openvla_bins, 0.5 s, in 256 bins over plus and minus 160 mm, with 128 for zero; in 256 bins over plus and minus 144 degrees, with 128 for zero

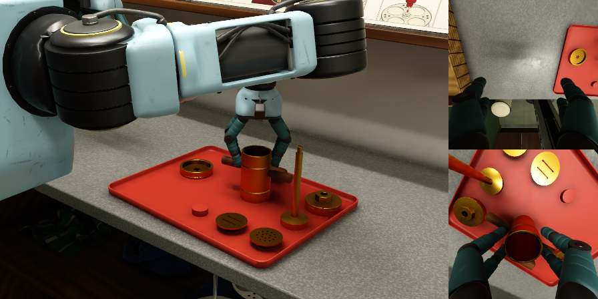R 60 11 1057, -1 93 38, -100 -2 2, 52, tips 19 -33 131, 19 35 131, -19 36 131, -19 -35 131. L -254 -212 1204, -2 93 38, 79 25 -57, 112, tips 19 66 131, 19 -66 131, -19 -66 131, -19 66 131. Camera 502, 2 -92 -38

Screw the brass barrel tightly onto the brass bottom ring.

128 128 128 128 128 128 92 128 129 128 128 126 128 128 125 128 128 134 128 128 128 128 128 128 128 255 128 128 128 128 128 128 128 128 128 128 128 128
